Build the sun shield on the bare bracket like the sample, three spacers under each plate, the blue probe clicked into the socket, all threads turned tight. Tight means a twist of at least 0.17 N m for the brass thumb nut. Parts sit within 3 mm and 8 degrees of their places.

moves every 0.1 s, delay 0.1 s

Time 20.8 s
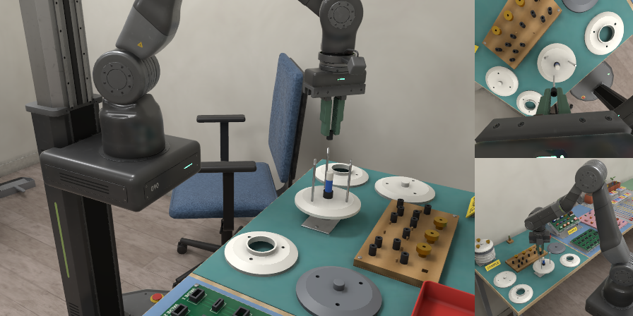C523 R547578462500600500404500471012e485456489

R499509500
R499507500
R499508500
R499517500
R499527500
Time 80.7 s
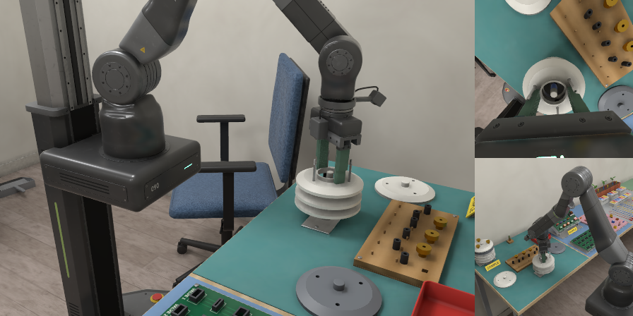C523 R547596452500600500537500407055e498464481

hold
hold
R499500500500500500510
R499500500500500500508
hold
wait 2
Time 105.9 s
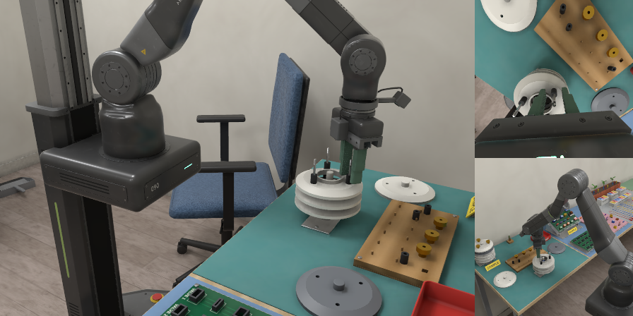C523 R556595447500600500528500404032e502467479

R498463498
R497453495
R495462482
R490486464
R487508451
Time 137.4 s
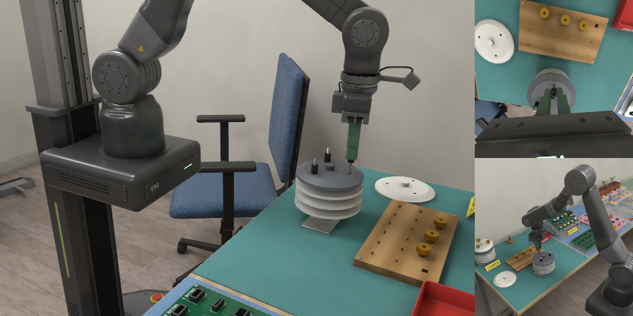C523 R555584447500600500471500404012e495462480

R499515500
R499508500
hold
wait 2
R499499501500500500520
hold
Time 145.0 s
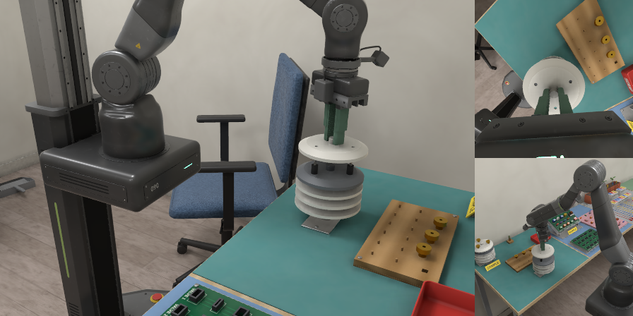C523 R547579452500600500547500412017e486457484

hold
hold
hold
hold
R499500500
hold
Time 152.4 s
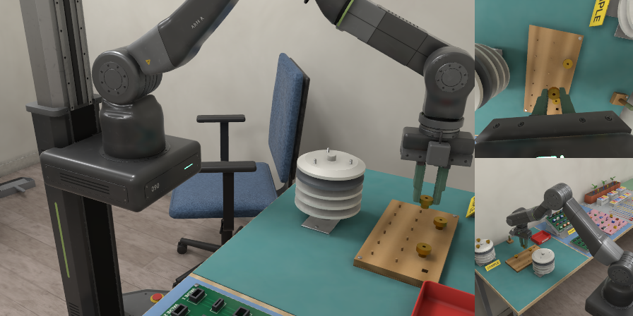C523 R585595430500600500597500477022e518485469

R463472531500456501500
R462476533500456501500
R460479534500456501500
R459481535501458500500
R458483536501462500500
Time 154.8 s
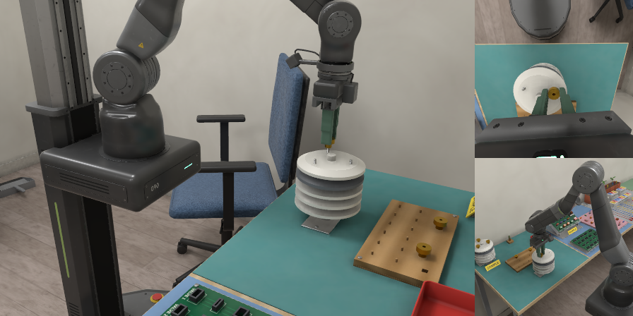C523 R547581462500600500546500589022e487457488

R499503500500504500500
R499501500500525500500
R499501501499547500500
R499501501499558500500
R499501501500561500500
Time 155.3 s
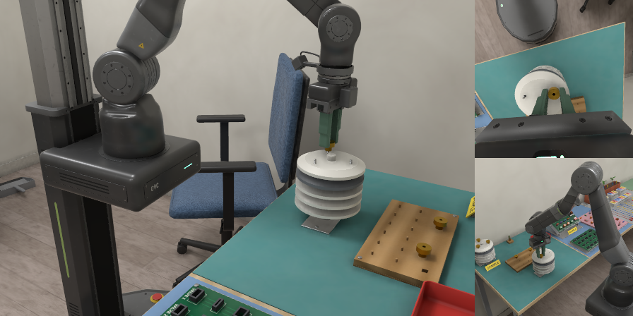C523 R547583462500600500574500568022e488457488

R499501501500561500500
R499501501500561500500
R499501501500560500500
R499501501500560500500
R499501501500561500500
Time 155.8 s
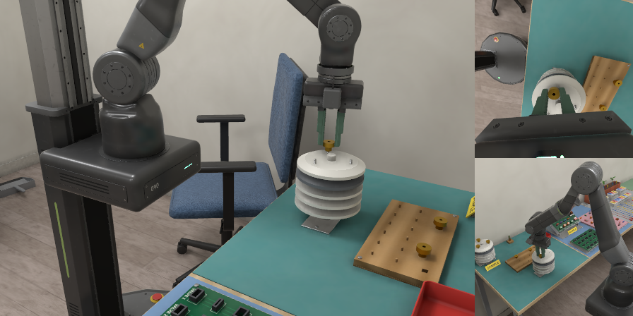C523 R547583462500600500593500464022e488457488

R499501501500561500500
R499501501500561500500
R499501501500561500500
R499501501500561500500
R499501501500561500500
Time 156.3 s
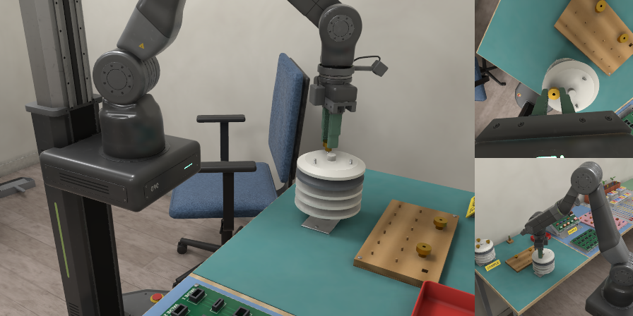C523 R547583462500600500508500400022e488458488

R499501501500561500500
R499501501500561500500
R499501501500560500500
R499501500500560500500
R499501500500561500500
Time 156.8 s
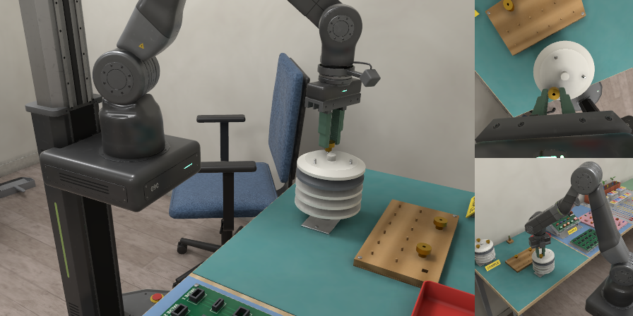C523 R547583462500600500414500448022e488458488

R499501501500561500500
R499501501500561500500
R499501501500561500500
R499501501500561500500
R499501501500561500500
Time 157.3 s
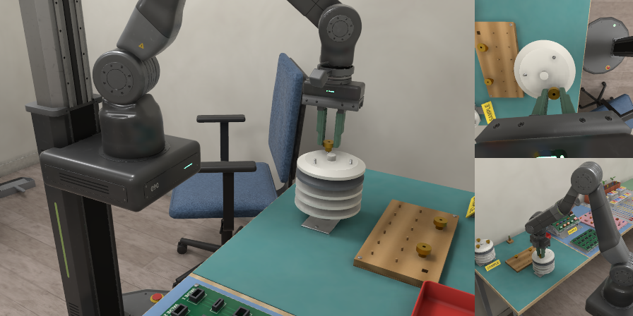C523 R547583462500600500416500554022e488458488

R499501501500561500500
R499501501500556500500
R499501500500536500500
R499501500500514500500
hold
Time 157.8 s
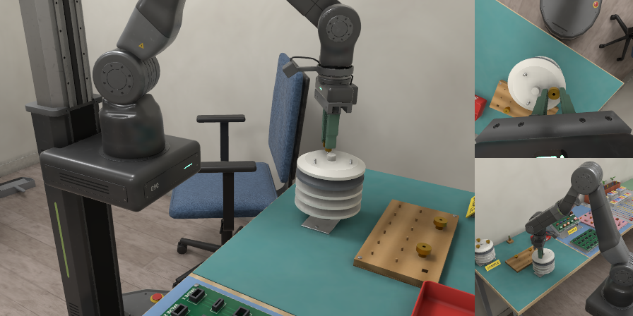C523 R547583462500600500494500600022e488458488

hold
R500500501500500500510
R500500501500499500508
R500499502500498500500
R500499501500492500500
R500499501500473500500
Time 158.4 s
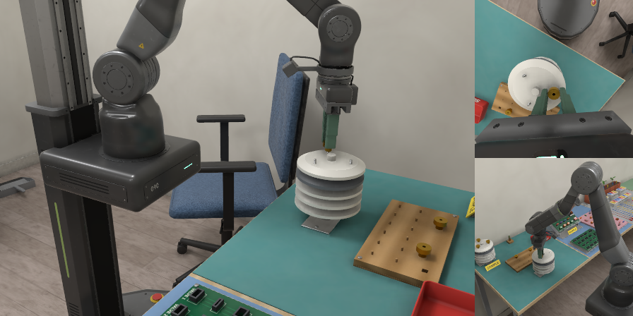C523 R547583462500600500497500600032e488458488

R499500500500455500500
R498500500500446500500
R498499500500443500500
R499499500500443500500
R499499500500444500500
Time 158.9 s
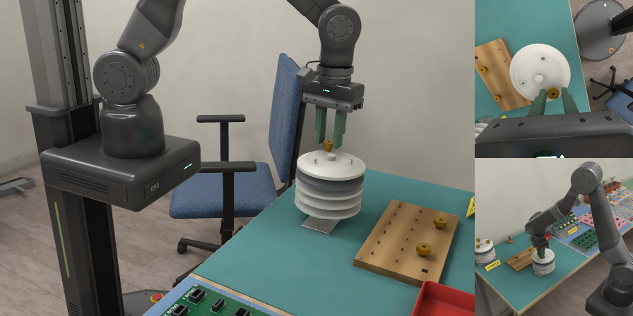C523 R547583462500600500421500561030e488458488

R499499500500444500500
R499499500500443500500
R499500500500443500500
R499500499500443500500
R499499499500443500500
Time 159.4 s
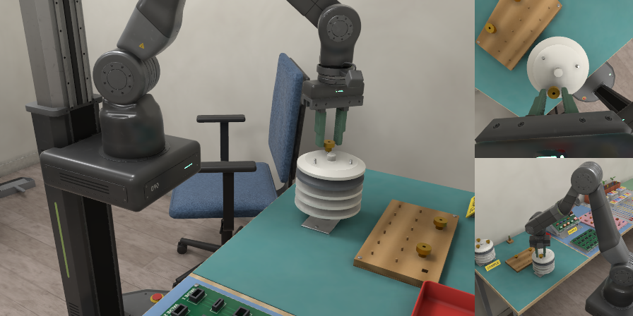C523 R547583462500600500408500462030e488457488

R499499500500444500500
R499499500500444500500
R499500500500443500500
R500500500500443500500
R500499500500443500500
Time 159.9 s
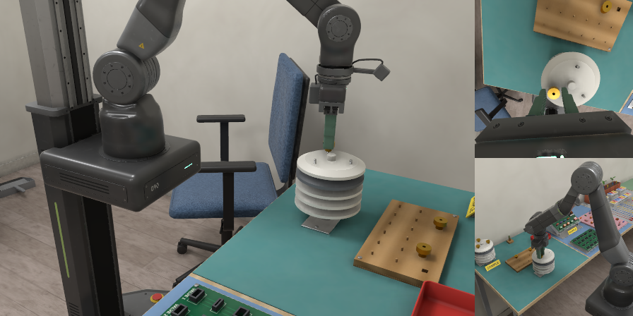C523 R547583462500600500488500401030e488457488

R499499500500444500500
R499499500500444500500
R499500501500443500500
R499500501500443500500
R499499500500443500500
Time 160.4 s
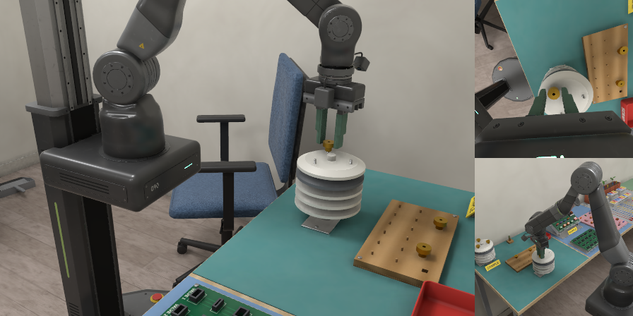C523 R547583462500600500580500440030e488458488

R499499500500443500500
R499499500500444500500
R499499501500444499500
R499499501500443499500
R499500500500443500500
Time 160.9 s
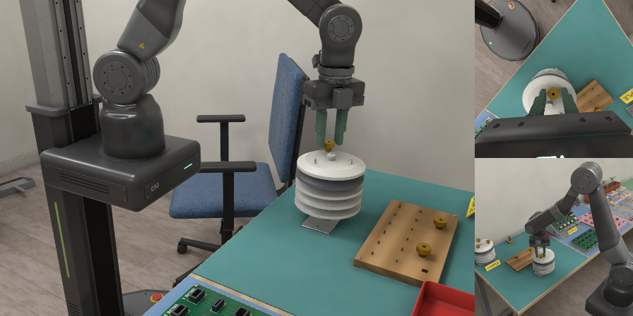C523 R547583462500600500592500540030e488458488

R499500500500444500500
R499499500500448500500
R498499500500467500500
R499499500500487499500
hold
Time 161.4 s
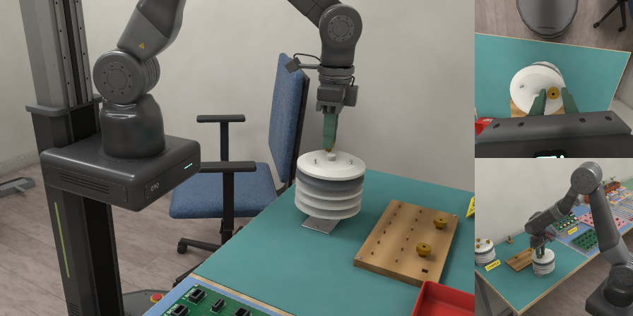C523 R547583462500600500533500594030e488458488

hold
R498500501500501500485
hold
R499500500500503500500
R499500500500508500500
R500500501500527500500
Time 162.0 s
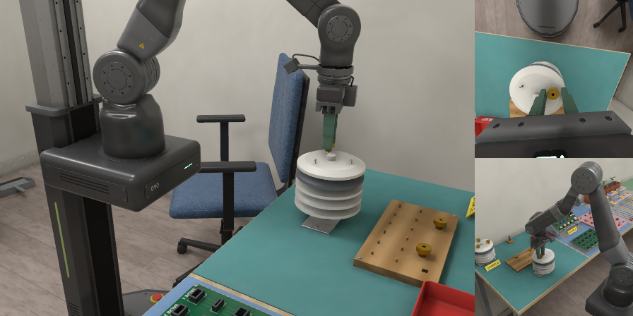C523 R547583462500600500534500594024e488458488

R500500501500546500500
R500500501500555500500
R500500501500557500500
R500500501500557500500
R500500500500557500500
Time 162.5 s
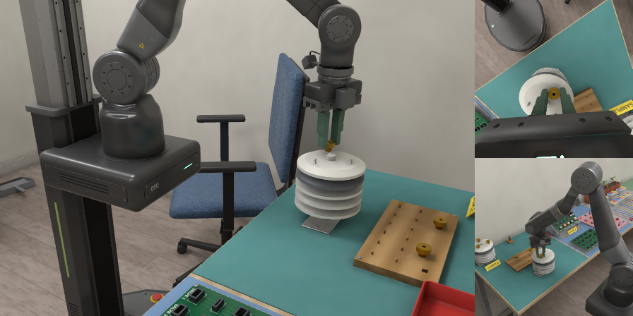C523 R547583462500600500590500543024e488458488

R500500500500557500500
R499500500500557500500
R499500500500557500500
R499500500500557500500
R499500500500557500500
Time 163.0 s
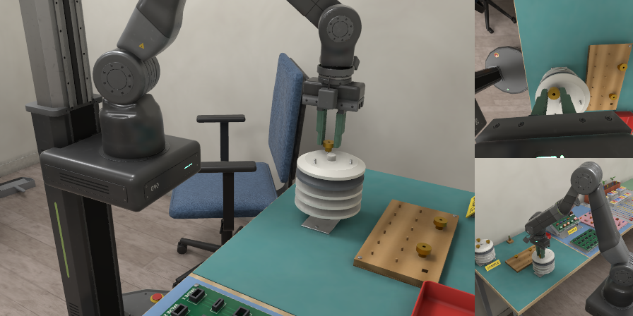C523 R547583462500600500582500442024e488458488

R499500500500557500500
R498500500500557500500
R498500500500556500500
R498500500500556500500
R498500500500557500500
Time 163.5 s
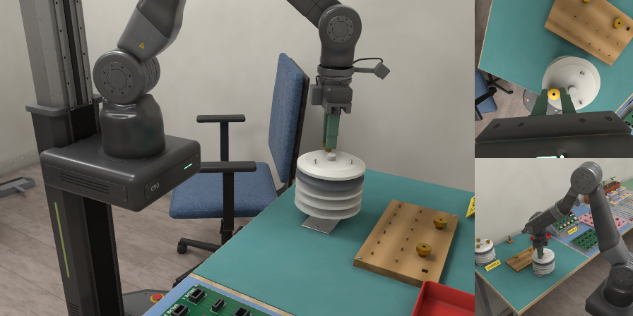C523 R547583462500600500490500400024e488458488

R498500501500557500500
R498500501500557500500
R498500501500557500500
R498500501500557500500
R498500501500556500500
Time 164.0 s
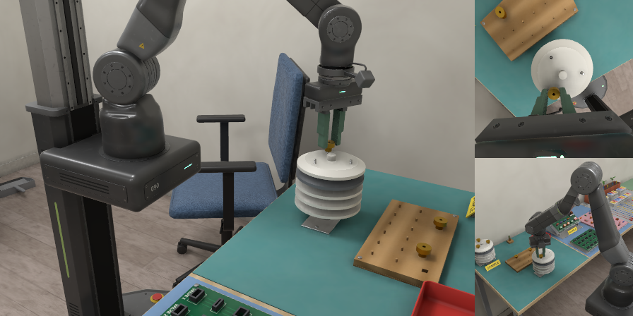C523 R547583462500600500408500460024e488458488

R498500502500556500500
R498500502500557500500
R498500502500557500500
R499500502500557500500
R499500502500557500500
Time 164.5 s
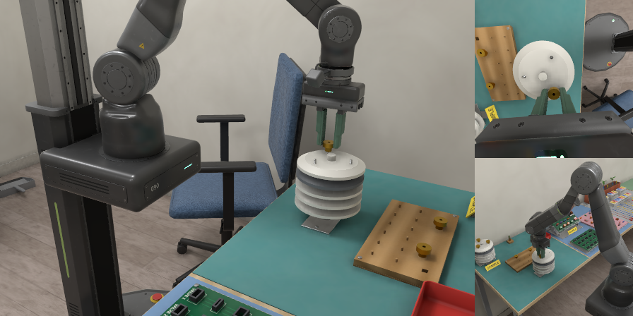C523 R547583462500600500420500560024e488458488

R499500502500556500500
R499500502500552499500
R499500502500533499500
R499500502500513500500
hold
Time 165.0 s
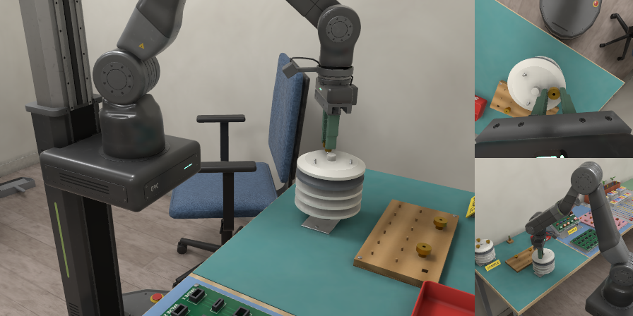C523 R547583462500600500497500600024e488458488

hold
R499500502500499500510
R499500502500498500506
R499500502500497500500
R499500502500492500500
R499499500500473500500
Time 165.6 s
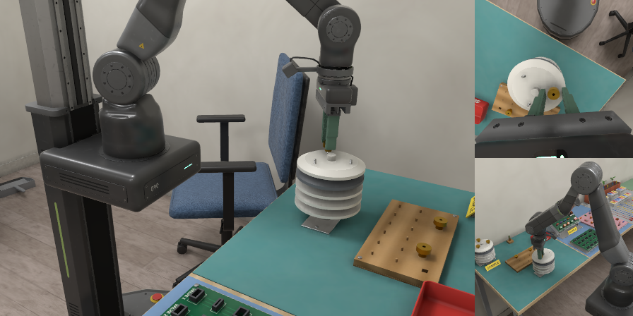C523 R547583462500600500498500600034e488458488

R499499499500454500500
R499499500500445500500
R499499500500443500500
R499499500500443500500
R499500500500443500500
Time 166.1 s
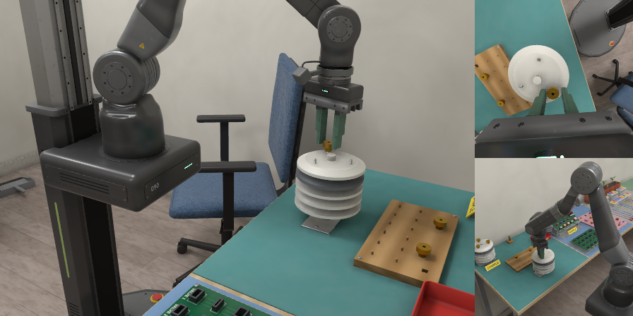C523 R547583463500600500428500569030e488458488

R499500500500443500500
R499499499500443500500
R499499499500443500500
R499499500500443500500
R499500500500443500500
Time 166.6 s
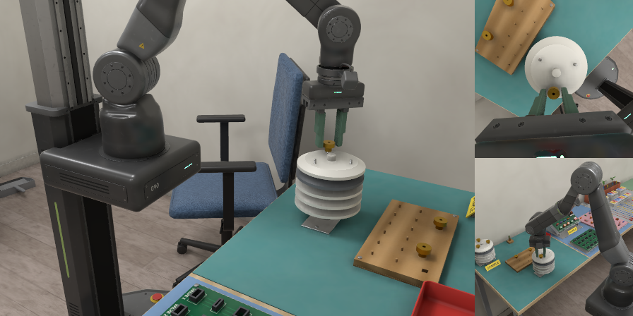C523 R547583462500600500404500471030e488458488

R499499500500444500500
R499499500500444500500
R499499500500443500500
R499500500500443500500
R499500500500443500500
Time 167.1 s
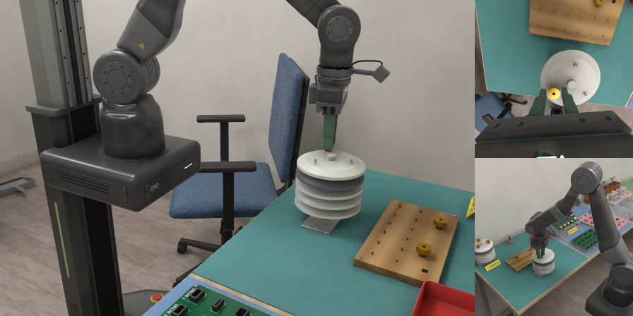C523 R547583462500600500478500402030e488458488

R500499500500443500500
R500499500500443500500
R499499500500443500500
R499500500500443500500
R499499501500444500500
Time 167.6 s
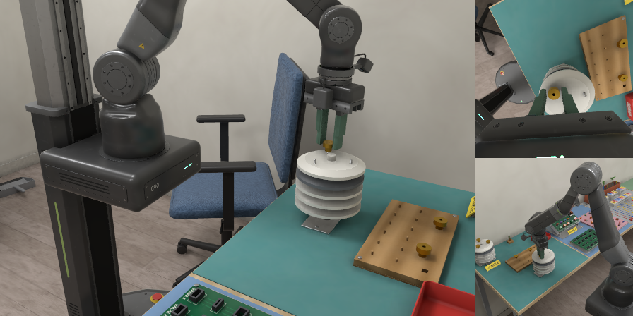C523 R547583462500600500574500433030e489458488

R499499501500444499500
R499499500500443499500
R499500500500443500500
R499500500500443500500
R499499501500443500500
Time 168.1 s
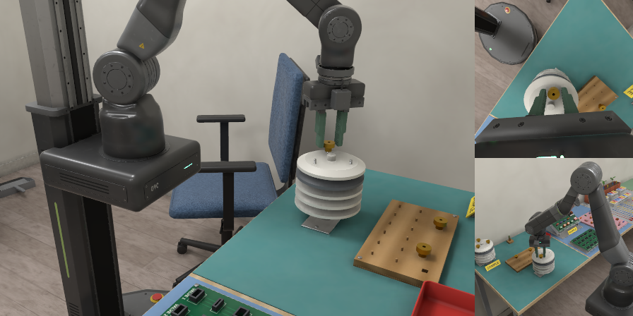C523 R547583462500600500595500532030e489458488

R498499501500443499500
R499499500500447499500
R499499500500467500500
R499499500500488500500
hold
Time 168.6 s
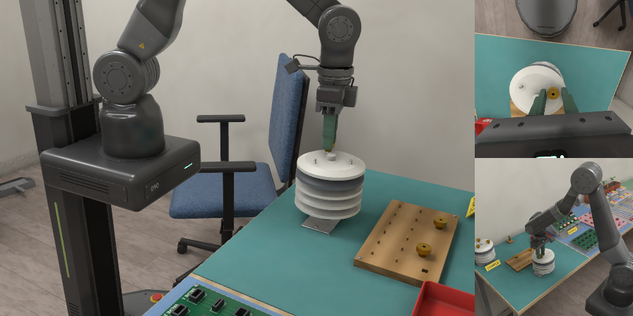C523 R547583462500600500535500594030e489458488

hold
R499500500500501500485
hold
R499499500500503500500
R499499501500508500500
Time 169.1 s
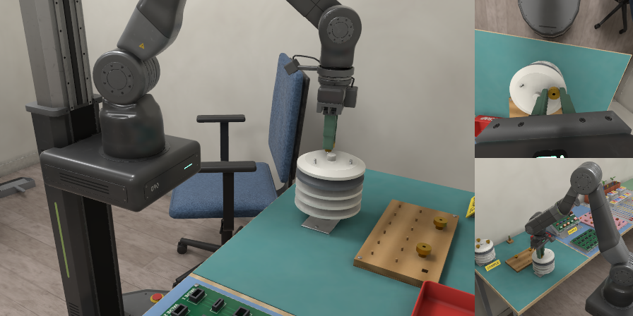C523 R547583462500600500532500595023e489458488

R499499501500526500500
R499499501500546500500
R499499501500556500490
R499499501500557500500
R499499501500557500500
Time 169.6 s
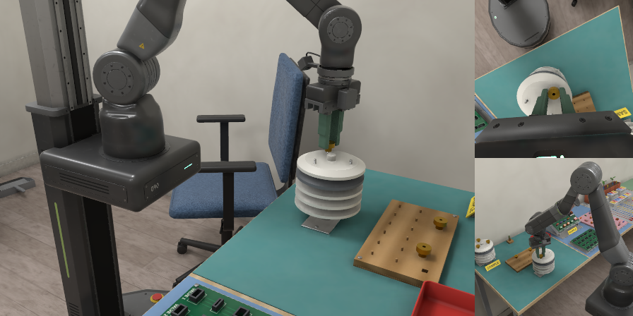C523 R547583462500600500585500553022e489458488

R499499501500558500500
R499499501500558500500
R499499501500557500500
R499499501500557500500
R499499500500558500500
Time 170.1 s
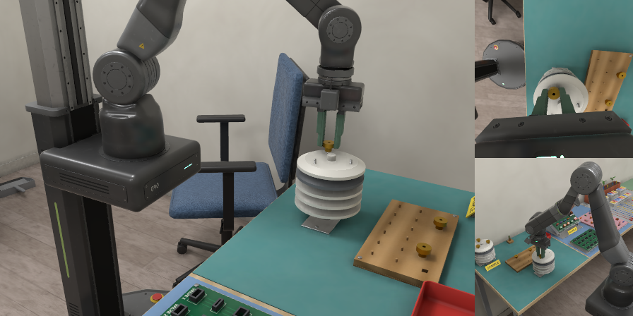C523 R547584462500600500588500453022e489458488

R499499500500558500500
R499499500500557500500
R499499500500557500500
R499499500500557500500
R499499500500557500500
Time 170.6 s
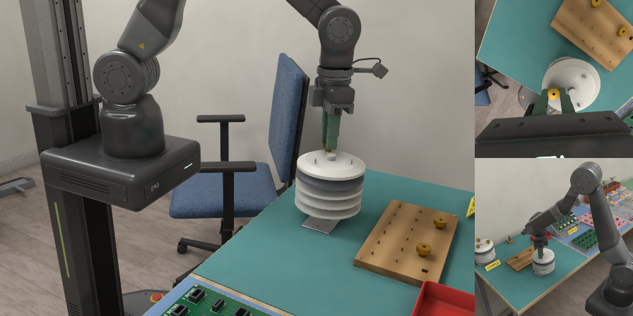C523 R547584462500600500501500400022e489458488

R499499500500557500500
R499499500500557500500
R498499500500556500500
R498499500500556500500
R498500500500557500500
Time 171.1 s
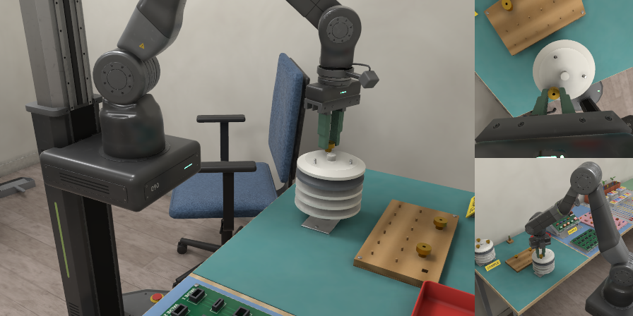C523 R547584462500600500414500449022e489458488

R498500501500557500500
R498500501500557500500
R498500501500557500500
R498500501500557500500
R498500501500557500500
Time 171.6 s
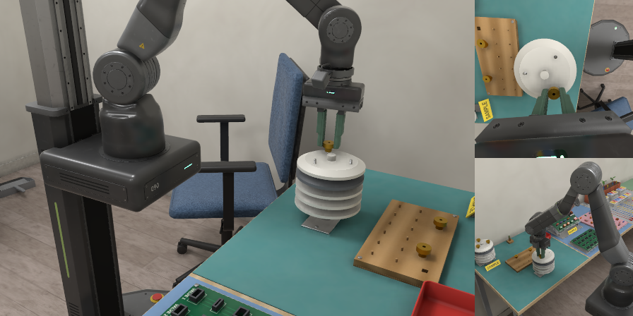C523 R547584462500600500413500550022e489458488

R498500501500557500500
R498500501500557500500
R498500501500553500500
R498500501500533500500
R498500501500512500500
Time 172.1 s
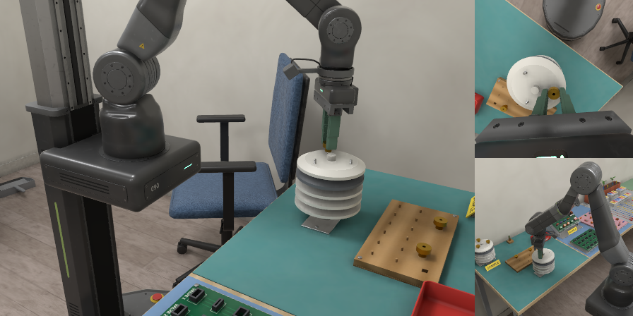C523 R547584462500600500495500600022e489458488

hold
hold
R498499501500499500510
R498499501500499500508
R498499501500497500500
R499499501500492500500
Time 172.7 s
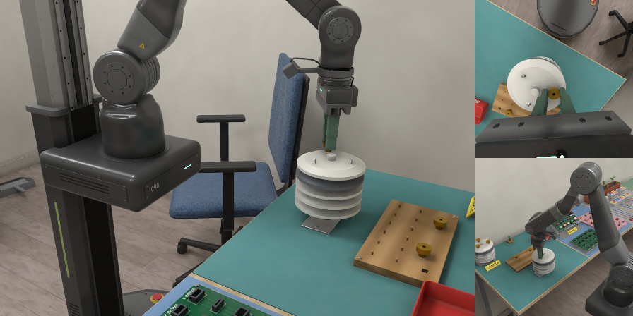C523 R547584462500600500499500600032e489458488

R499500500500473500500
R499500500500454500500
R499499500500445500500
R499499500500443500500
R499499500500443500500
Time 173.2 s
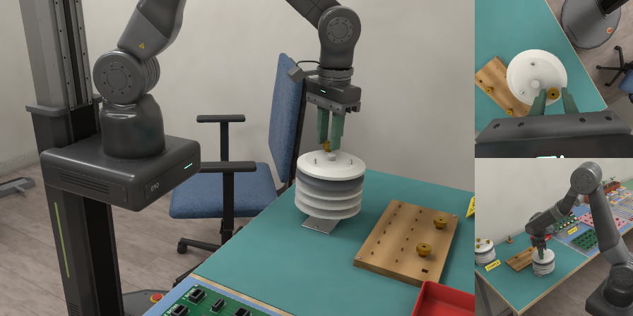C523 R547584462500600500444500583030e489458488

R499500500500444500500
R499500500500444500500
R499499500500443500500
R499499500500443500500
R499499499500443500500
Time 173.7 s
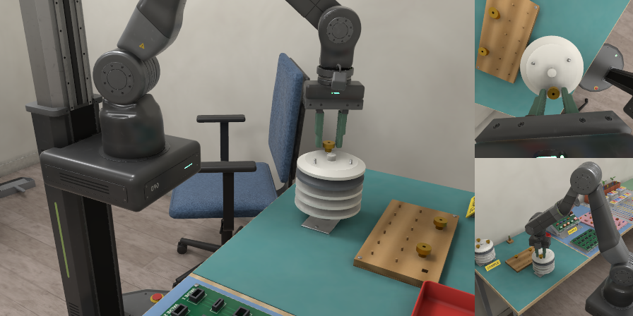C523 R547584462500600500400500492030e489458488

R499500499500443500500
R499499500500443500500
R499499500500444500500
R499499500500444500500
R499500500500443500500
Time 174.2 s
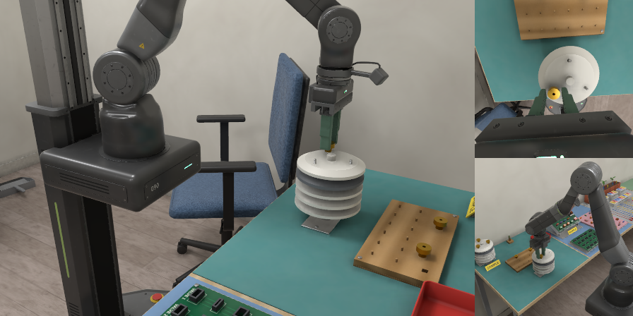C523 R547584462500600500458500409030e489458488

R499500500500443500500
R499499500500443500500
R499499500500443500500
R499499501500444500500
R500499501500444500500
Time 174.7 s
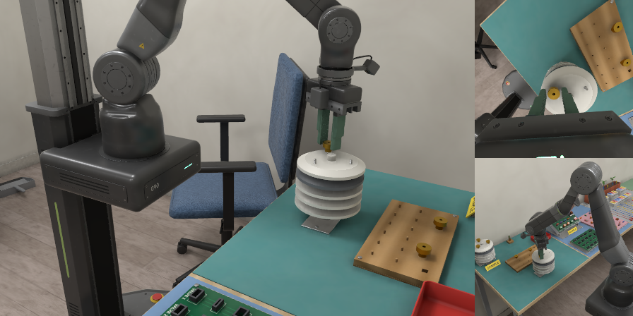C523 R547584462500600500559500419030e489458488

R500499500500443500500
R499500500500443500500
R499500500500443500500
R499499501500443500500
R499499501500444499500
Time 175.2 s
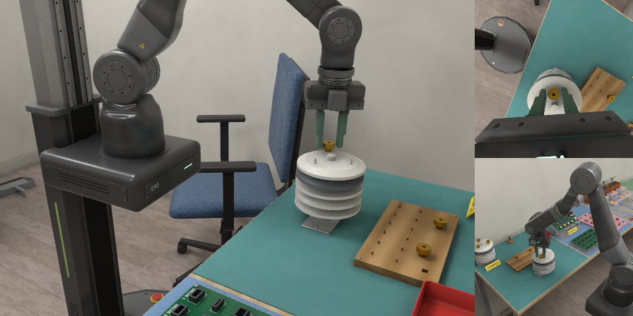C523 R547584462500600500599500511030e489458488

R498499500500444499500
R498499500500443500500
R499500500500447500500
R499500500500467500500
R499499500500488500500
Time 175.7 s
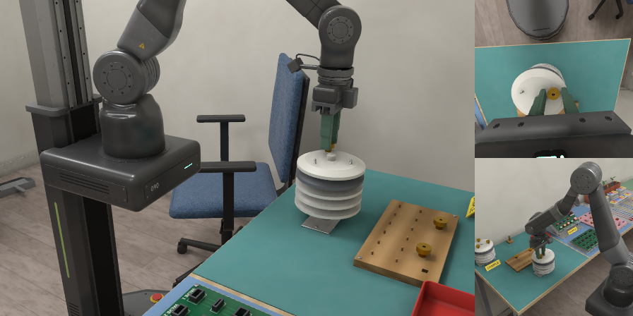C523 R547584462500600500542500591030e489458488

hold
hold
R499499500500500500485
R499499500500501500500
R499500500500503499500
R499500501500508499500
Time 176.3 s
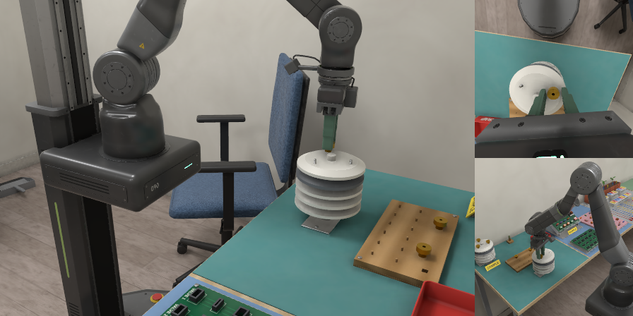C523 R547584462500600500533500595030e489458488

R499499502500526500500
R499499501500546500500
R499500501500555500500
R499500501500557500500
R499500501500557500500
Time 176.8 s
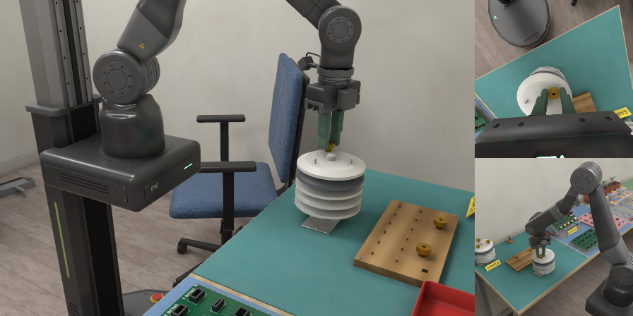C523 R547584462500600500585500553024e489458488

R499500501500557500500
R500500501500557500500
R500500501500557500500
R499500501500557500500
R499500501500558499500
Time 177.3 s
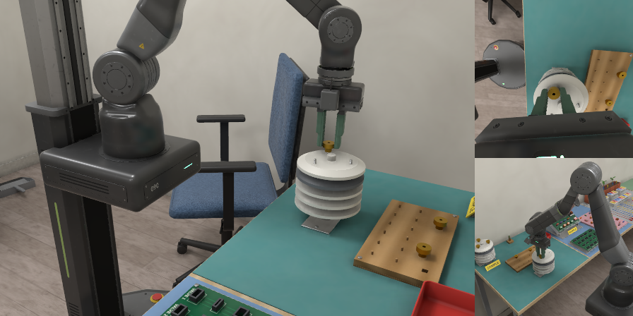C523 R547584462500600500588500452024e489458488

R499500500500558499500
R499500500500557500500
R499500500500557500500
R499500500500557500500
R499500500500557500500
